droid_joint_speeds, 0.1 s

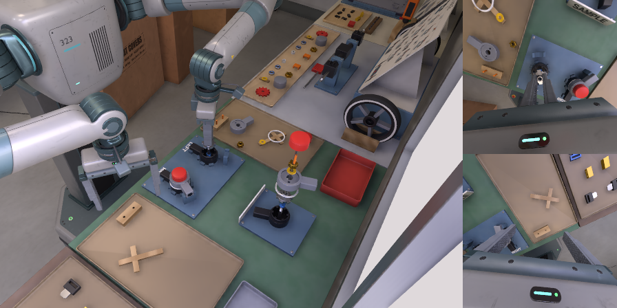R joints 106 51 -101 125 -81 86 -70, 488 -239 948, 0 0 -100, -60 -80 0, 128. L joints 103 26 -104 118 96 -77 120, 500 71 899, 0 1 -100, 50 -87 -1, 14. Torso joints 635. Base. Camera 941 -518 1642, -35 58 -74, 83 55 4

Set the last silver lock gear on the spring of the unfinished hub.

[0.00, 0.00, 0.00, 0.00, 0.00, 0.00, 0.00, 0.00, -0.05, -0.01, -0.03, 0.01, -0.07, 0.03, 0.03, 0.93, 0.000, 0.000, 0.000, 0.00]
